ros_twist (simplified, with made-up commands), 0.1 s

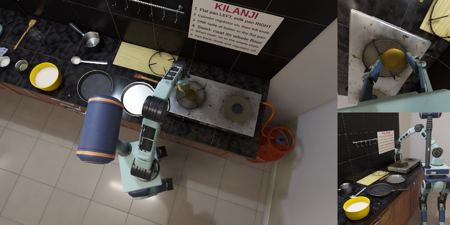R 354 468 995, 17 2 -99, -12 99 0, 78. Base. Camera 149 -59 2244, 6 28 -96, 98 -20 0

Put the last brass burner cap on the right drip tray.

twist: {linear: {x: 0.233, y: -0.141, z: 0.000}, angular: {x: -0.03, y: 0.04, z: 0.20}}
gripper: {position: 0.068}
cmd_vel: {linear: {x: 0.000, y: 0.000}, angular: {z: 0.00}}
